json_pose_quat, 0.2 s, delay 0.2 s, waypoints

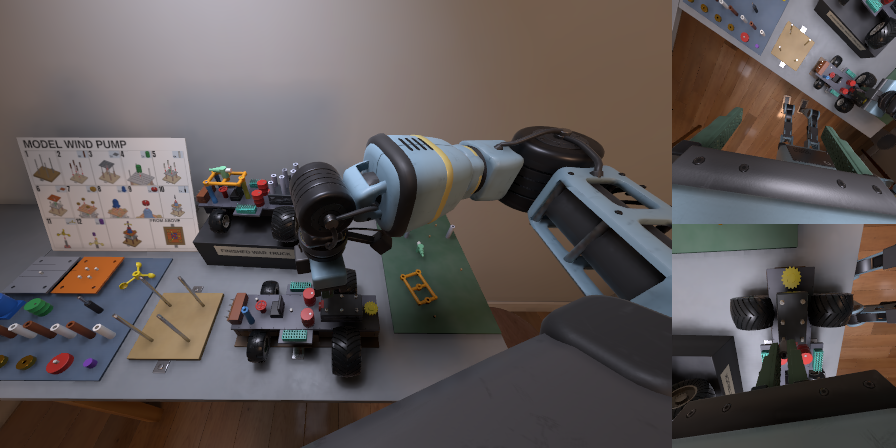R 411 -89 139, 0 0 -100, -99 16 0, 10. L 367 225 464, 0 0 -100, 0 -100 0, 110. Base. Head -20 45. Camera 191 -28 532, 67 -24 -71, -34 -94 0
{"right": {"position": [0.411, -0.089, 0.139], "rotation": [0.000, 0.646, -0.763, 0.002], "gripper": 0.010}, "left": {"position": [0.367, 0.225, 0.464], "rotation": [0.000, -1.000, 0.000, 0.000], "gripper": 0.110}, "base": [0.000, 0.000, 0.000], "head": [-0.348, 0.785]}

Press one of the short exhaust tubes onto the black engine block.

{"right": {"position": [0.411, -0.090, 0.127], "rotation": [-0.001, 0.644, -0.765, -0.001], "gripper": 0.000}, "head": [-0.344, 0.773]}
